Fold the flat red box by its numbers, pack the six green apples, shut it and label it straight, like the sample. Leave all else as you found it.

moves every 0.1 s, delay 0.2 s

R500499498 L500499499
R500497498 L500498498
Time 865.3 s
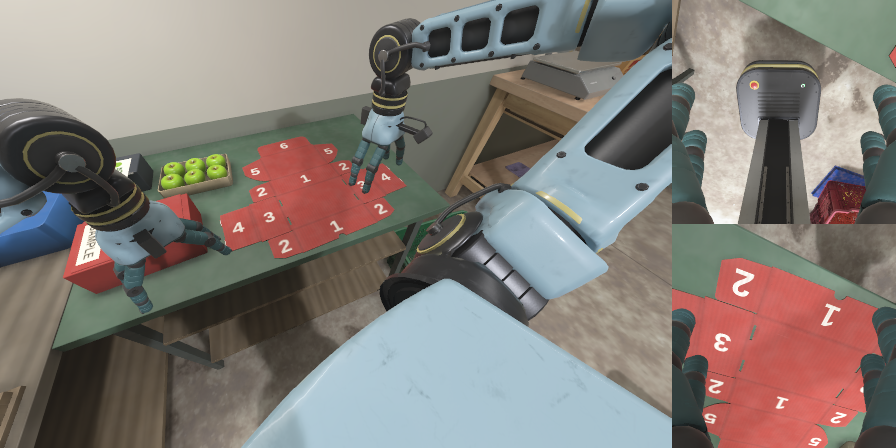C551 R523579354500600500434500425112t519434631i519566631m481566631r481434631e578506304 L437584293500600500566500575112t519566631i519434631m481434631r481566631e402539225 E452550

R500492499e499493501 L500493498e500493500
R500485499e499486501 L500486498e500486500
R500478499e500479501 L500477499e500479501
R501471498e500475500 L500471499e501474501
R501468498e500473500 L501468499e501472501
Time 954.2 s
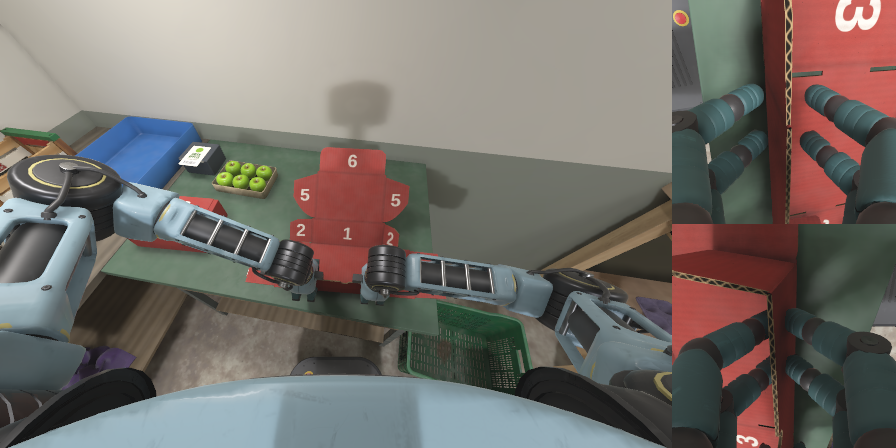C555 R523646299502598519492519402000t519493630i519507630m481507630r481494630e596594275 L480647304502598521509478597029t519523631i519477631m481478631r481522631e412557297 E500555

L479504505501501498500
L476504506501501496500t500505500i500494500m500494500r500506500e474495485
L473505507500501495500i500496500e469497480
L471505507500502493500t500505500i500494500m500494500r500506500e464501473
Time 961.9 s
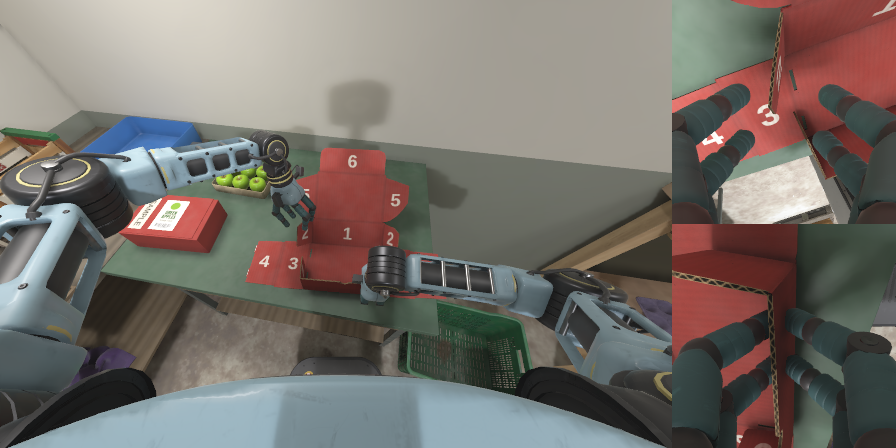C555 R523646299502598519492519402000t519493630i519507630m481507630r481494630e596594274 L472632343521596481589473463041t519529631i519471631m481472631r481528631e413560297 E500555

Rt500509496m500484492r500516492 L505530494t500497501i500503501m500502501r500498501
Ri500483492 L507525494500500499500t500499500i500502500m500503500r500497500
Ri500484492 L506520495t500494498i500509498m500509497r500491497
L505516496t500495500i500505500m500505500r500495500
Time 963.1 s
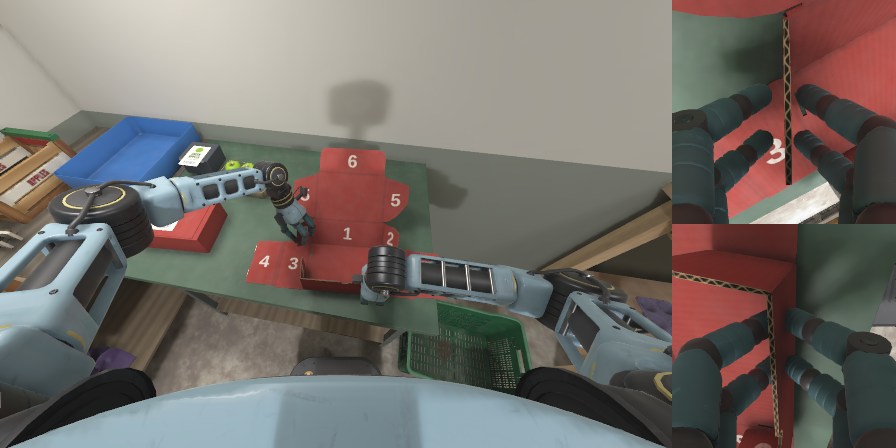C555 R523646299502598519491519402000t519493630i519507630m481507630r481493630e597594274 L474648340528594478583465457012t518514630i519486630m481486630r481514630e415569296 E500555

Lt500499500i500501500m500501500r500499500
Lt500496499i500506498m500506498r500495498
Lt500502501i500498501m500498501r500501501
Lt500498499i500505498m500505498r500495498
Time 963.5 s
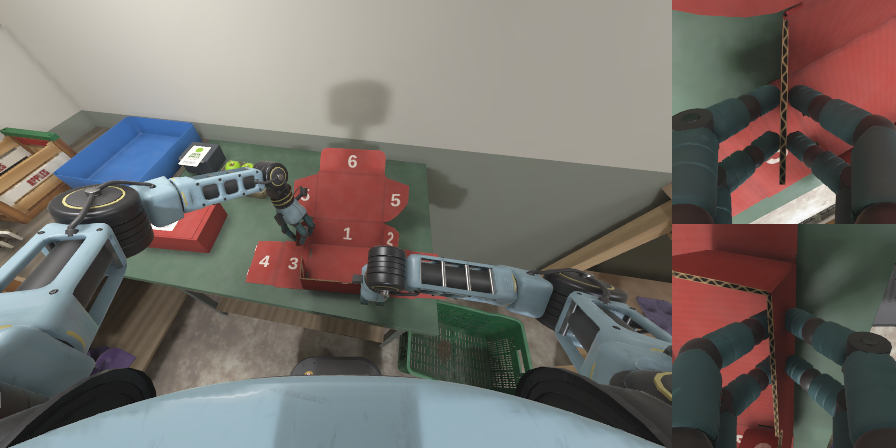C555 R523646299502598519492519402000t519493630i519507630m481507630r481493630e597594274 L474648340528594478583465457002t518509630i519491629m481491629r481509629e415568296 E500555

Lt500495498i500510496m500510496r500490496
Lt500493497i500512495m500512495r500488495
hold
Li500509495
Lr500489494
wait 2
L501500499501500501500r500489495
L503500495505495506500
Rt500507497i500488495m500489495r500512494 L505500491511490511500m500510495
Rt500502499i500496498m500496498r500504498 L507500487515485513500
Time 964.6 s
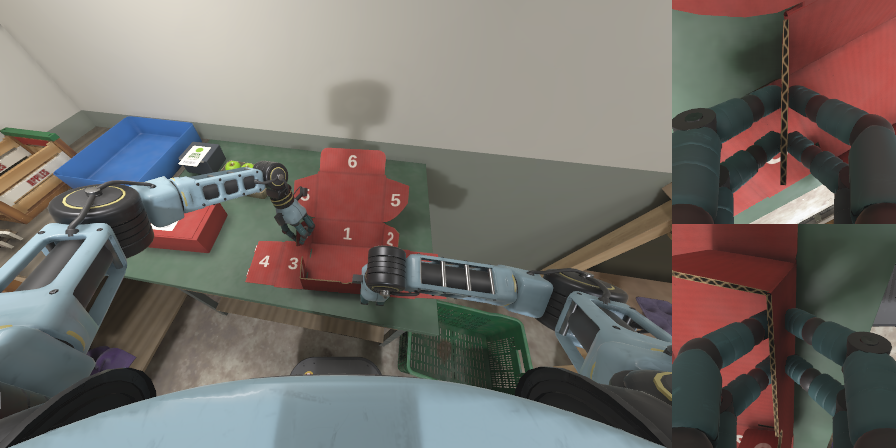C555 R523646299502598519492519402000t519493630i519507630m481507630r481493630e597594274 L474648340527594479584466457000t518508629i519493629m481493629r481507629e415568296 E500555

R500504500t500499500i500501500m500501500r500499500 L508501486518483512500i500509496e491480500
R501503501501499500500t500497500i500503500m500503500r500497500 L508503486519482510500e497483502
R501502501t500499500i500501500m500501500r500499500 L508504486520482508500e499485502
R501500500t500498500i500502500m500502500r500498500 L508506486521482505500e502493502
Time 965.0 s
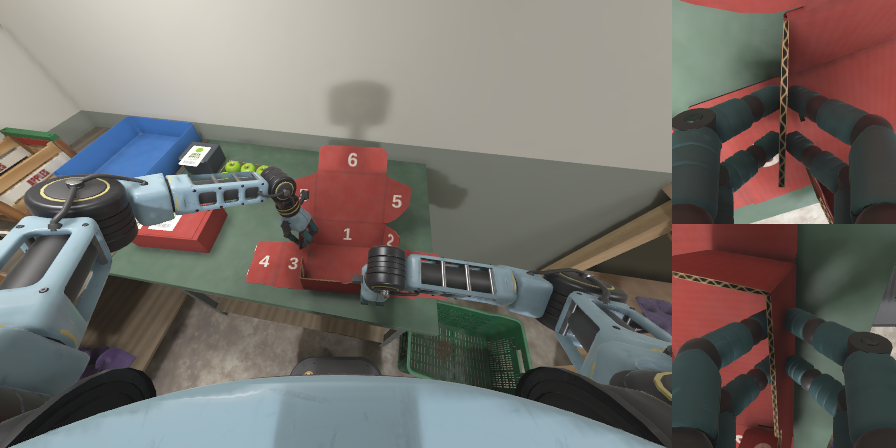C555 R523646299502598519492519402000t519491630i519508630m481508630r481492631e597594274 L476648337515599500594486468000t519508629i519493628m481493629r481507629e412561296 E500555

R500498499501500500500t500494500i500507500m500506500r500494500 L507507486522484503500e503502501
R500495499t500493500i500509500m500509500r500492500 L505509487524487501500e503508500
R500492499502500500500i500507500m500509500 L503511488525491500500e501515498
R500488498t500494500i500507500m500510500r500493500 L502512489524495499500e501519497
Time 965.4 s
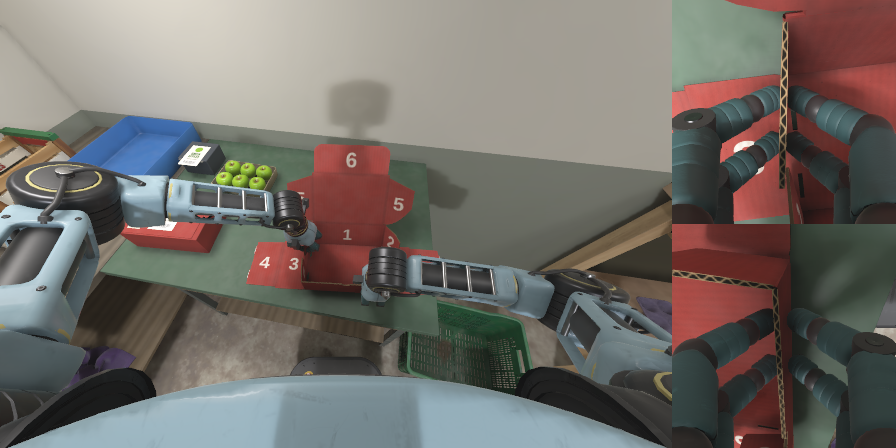C555 R523646299502598520492520402009t519487630i519512631m481513631r481488631e597594274 L478650333505596527599498486000t519508629i519493628m481493629r481507629e412560296 E500555

R500485498502500499500t500493500i500507500m500509500r500493500 L501512491520498498500
R500483497502500499500t500494500m500505500r500494500 L500510495513500499500
R499482498502499500500t500493500i500506500m500504500r500493500
R500482498502498500500t500496500
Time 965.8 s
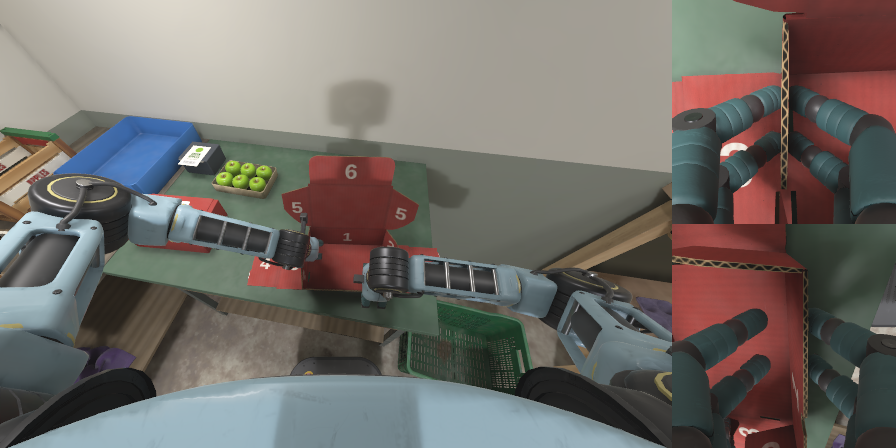C555 R523642298502598522492522403025t519479630i519521631m481524631r481480631e597593275 L479652330504586552600500492000t519507629i519493628m481493629r481507629e412566295 E500555

R501483499502496499500t500495500i500504500m500503500r500495500 L500504500
R504485501502490497500
R507487504501482495500i500502500
R511491508500471492500
